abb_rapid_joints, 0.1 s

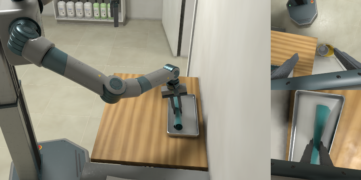R joints 60 27 -64 61 53 -77 -46, 783 -290 32, 20 -5 -98, -95 25 -21, 21. L joints 100 40 -82 115 -77 100 -103, 524 179 380, 0 0 -100, 0 100 0, 128. Torso joints 847. Camera 300 -1479 1128, 16 78 -60, 98 -21 0
T_ROB_R: MoveAbsJ [59.6,27.5,-63.8,61.1,53.0,-77.2,-45.9], vmax, fine, tool0;
T_ROB_R: g_MoveTo 21.0;
T_ROB_L: MoveAbsJ [99.9,40.5,-81.8,115.5,-76.9,99.8,-103.3], vmax, fine, tool0;
T_ROB_L: g_MoveTo 128.0;
Set_torso [846.9];

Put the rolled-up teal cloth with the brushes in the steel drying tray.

T_ROB_R: MoveAbsJ [58.6,28.1,-63.8,63.0,52.7,-77.2,-44.7], vmax, fine, tool0;
T_ROB_R: g_MoveTo 14.2;
